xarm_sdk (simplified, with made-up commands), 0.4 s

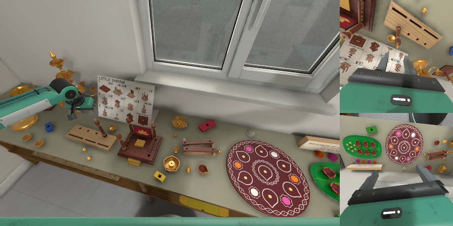R 393 -587 518, 0 0 -100, 0 100 0, 110. L 635 412 239, 30 0 -95, 0 100 0, 43. Base. Head 0 47. Camera 134 0 774, 68 0 -73, 0 -100 0
right.set_servo_cartesian([393.1, -587.0, 518.0, 179.9, -0.1, 180.0])
right.set_gripper_position(850)
left.set_servo_cartesian([634.8, 412.1, 239.0, -180.0, 17.5, 180.0])
left.set_gripper_position(334)
base.move(0.0, 0.0, 0.0)
head.move(0.0, 46.9)

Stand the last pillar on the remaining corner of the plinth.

right.set_servo_cartesian([393.1, -587.1, 517.7, 179.9, -0.1, 180.0])
left.set_servo_cartesian([634.0, 411.7, 229.8, -180.0, 17.5, 180.5])
base.move(0.0, 0.1, 0.0)
head.move(-0.1, 46.9)
